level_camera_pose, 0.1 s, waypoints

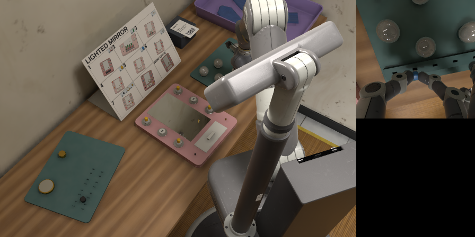R 265 1207 1069, 5 100 4, 80 -6 60, 6, tips 0 -16 175, 30 107 170, 0 14 177, -30 104 173. Base. Camera 1270, 0 81 58, 100 0 0
R566802517505600504580494560006t500500500i500500500m500500500r500500500 B500500500

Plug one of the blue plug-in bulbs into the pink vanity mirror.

R563787516504600504579494561000t500521489i500492505m500466482r500505497
